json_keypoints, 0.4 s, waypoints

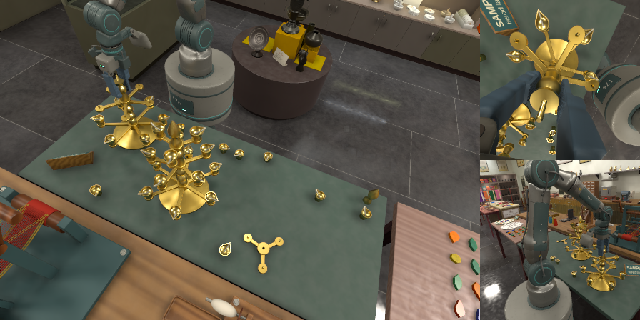R 421 -14 229, 1 0 -100, -99 -14 -1, 35. Base. Camera 874 710 878, -53 -26 -81, -54 84 9
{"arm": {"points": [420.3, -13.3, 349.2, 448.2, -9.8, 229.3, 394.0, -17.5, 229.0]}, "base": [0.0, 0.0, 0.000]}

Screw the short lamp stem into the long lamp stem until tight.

{"arm": {"points": [427.0, 1.6, 347.2, 434.2, -5.1, 227.2, 420.8, 9.8, 227.2]}, "base": [0.1, -0.9, 0.000]}
